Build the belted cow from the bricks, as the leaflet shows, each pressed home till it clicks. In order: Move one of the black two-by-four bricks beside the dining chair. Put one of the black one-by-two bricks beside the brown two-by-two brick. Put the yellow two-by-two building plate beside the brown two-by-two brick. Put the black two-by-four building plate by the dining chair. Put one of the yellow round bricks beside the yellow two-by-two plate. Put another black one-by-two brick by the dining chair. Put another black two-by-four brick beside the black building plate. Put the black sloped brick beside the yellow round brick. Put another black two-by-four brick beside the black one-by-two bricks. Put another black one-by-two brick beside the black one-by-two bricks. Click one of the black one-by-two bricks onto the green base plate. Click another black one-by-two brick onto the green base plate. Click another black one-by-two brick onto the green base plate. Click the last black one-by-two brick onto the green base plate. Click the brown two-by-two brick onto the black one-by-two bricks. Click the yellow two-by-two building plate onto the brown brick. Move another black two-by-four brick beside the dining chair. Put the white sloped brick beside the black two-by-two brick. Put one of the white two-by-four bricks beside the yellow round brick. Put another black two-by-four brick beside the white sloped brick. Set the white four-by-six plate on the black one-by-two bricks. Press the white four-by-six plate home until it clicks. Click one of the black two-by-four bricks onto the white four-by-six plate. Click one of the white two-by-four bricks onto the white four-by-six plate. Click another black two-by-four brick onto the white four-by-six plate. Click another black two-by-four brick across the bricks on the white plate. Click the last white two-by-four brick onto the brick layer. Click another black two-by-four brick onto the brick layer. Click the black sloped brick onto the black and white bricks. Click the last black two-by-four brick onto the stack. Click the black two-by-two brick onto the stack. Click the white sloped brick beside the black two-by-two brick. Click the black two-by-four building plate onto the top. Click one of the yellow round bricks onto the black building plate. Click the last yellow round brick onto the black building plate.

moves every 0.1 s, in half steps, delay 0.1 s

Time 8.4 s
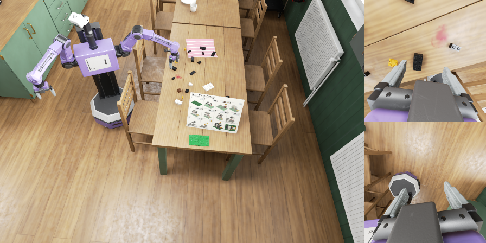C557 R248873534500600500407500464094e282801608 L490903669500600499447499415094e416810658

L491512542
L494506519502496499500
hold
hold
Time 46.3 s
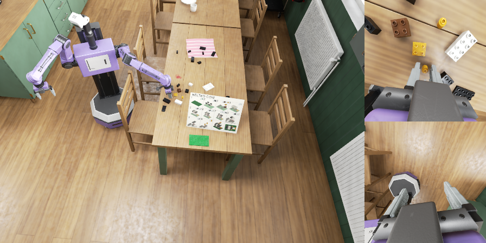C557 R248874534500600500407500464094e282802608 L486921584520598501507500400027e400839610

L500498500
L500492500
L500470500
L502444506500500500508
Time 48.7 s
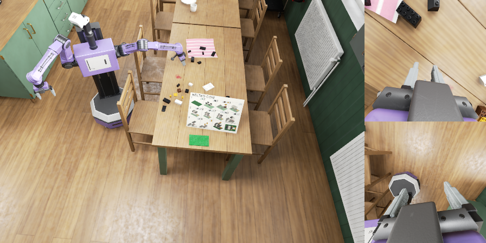C557 R248873534500600500407500464094e282802608 L514909681526596512542500409035e426827640

L541500649504484495500e555532581
L539500650504484495500e553538585
L541500649504484495500
L539500650504484495500
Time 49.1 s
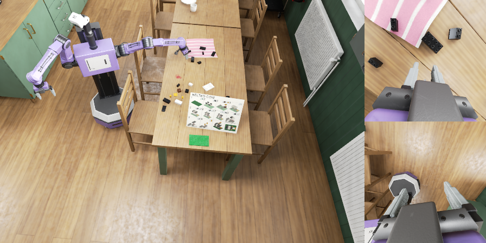C557 R248873534500600500407500464094e282802608 L521909707527595516550500414035e437833656

L541500649504484495500
L539502646504484495500
L536508625502486496500
L528514599502488496500
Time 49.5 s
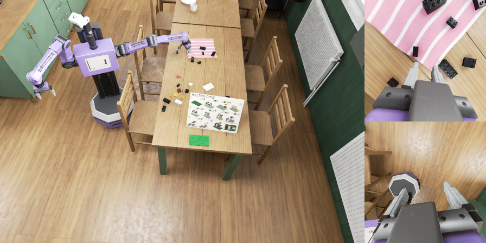C557 R248873534500600500407500464094e282802608 L526909727527594519557500418035e442839669

L518514561
hold
L504502512
hold
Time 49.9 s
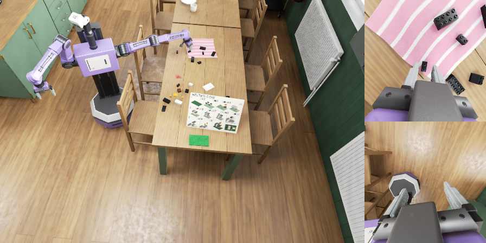C557 R248873534500600500407500464094e282802608 L529911737527594521560500420035e445847681

hold
hold
L500516500500498500495
L499532498
L499546498
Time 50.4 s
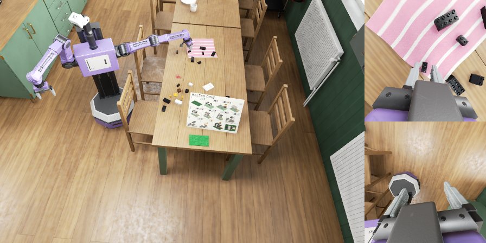C557 R248873534500600500407500464094e282802608 L529911737527594521560500420030e445847681

L499550498
L500536500
hold
hold
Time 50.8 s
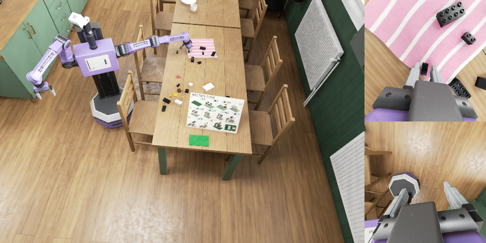C557 R248873534500600500407500464094e282802608 L529918737527594521561500421030e445850681

hold
L499500498500500500470
hold
L500500500
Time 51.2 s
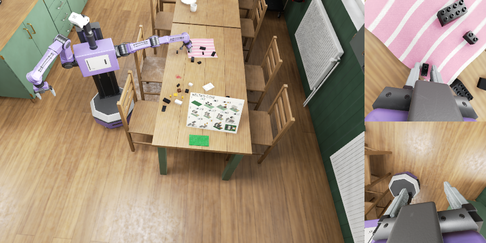C557 R248873534500600500407500464094e282802608 L529919737527594521561500421030e445850681

L500500500
L500496500
L499472496
L495448486
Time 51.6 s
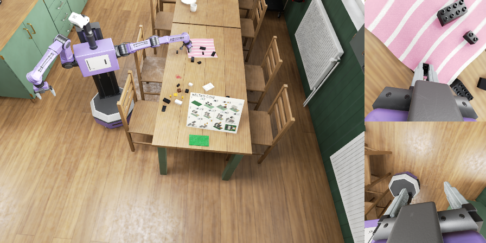C557 R248873534500600500407500464094e282802608 L529919737527594521561500421014e445850681

L484438452500506500500e488446444
L470446415500512500500e479428411
L457468382500516500500e470422385
L451486364500518500500e460426383
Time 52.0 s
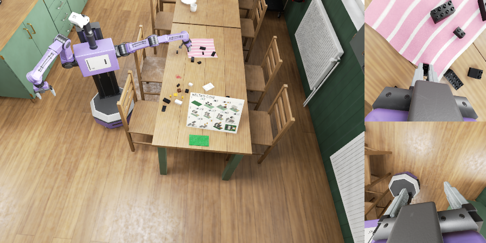C557 R248873534500600500407500464094e282801608 L526910727529594520557500418014e443840670

L448498357498520501500e452436386
L447504355500520503500
L447506355500522503500
L446506353500522503500
